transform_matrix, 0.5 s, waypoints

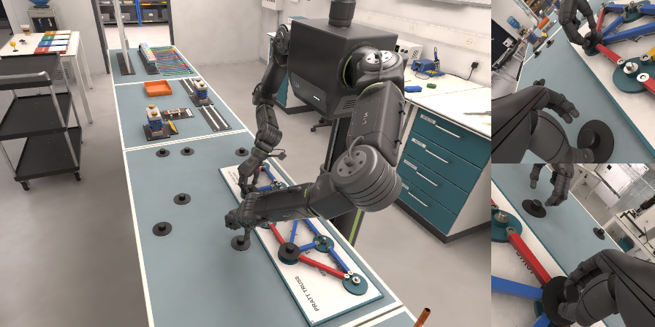R 276 -52 46, 0 4 -100, 96 28 1, 16, tips 12 24 104, 19 53 106, 4 52 105, -8 35 47, -18 35 43. L 385 145 48, 0 -1 -100, -10 99 -1, 44, tips 13 -11 104, 20 -67 106, 6 -67 106, -8 -33 55, -18 -33 50. Base. Camera 639 757 737, -33 -77 -55, -93 37 3
right matrix: -0.280 0.960 0.001 0.276 0.959 0.280 0.040 -0.052 0.038 0.012 -0.999 0.046; gripper: 0.016; thumb: 0.012 0.024 0.104; index: 0.019 0.053 0.106; middle: 0.004 0.052 0.105; ring: -0.008 0.035 0.047; little: -0.018 0.035 0.043
left matrix: -0.995 -0.104 -0.001 0.385 -0.104 0.995 -0.006 0.145 0.001 -0.006 -1.000 0.048; gripper: 0.044; thumb: 0.013 -0.011 0.104; index: 0.020 -0.067 0.106; middle: 0.006 -0.067 0.106; ring: -0.008 -0.033 0.055; little: -0.018 -0.033 0.050
base: 0.000 0.000 0.000

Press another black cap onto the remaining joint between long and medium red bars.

right matrix: -0.281 0.960 -0.004 0.276 0.959 0.280 0.034 -0.053 0.033 0.005 -0.999 0.044; gripper: 0.002; thumb: 0.014 0.042 0.099; index: 0.018 0.044 0.103; middle: 0.005 0.043 0.101; ring: -0.008 0.035 0.048; little: -0.018 0.035 0.042
left matrix: -0.995 -0.105 -0.002 0.386 -0.105 0.995 -0.006 0.145 0.003 -0.005 -1.000 0.048; index: 0.020 -0.068 0.106; middle: 0.005 -0.067 0.106; little: -0.018 -0.033 0.049
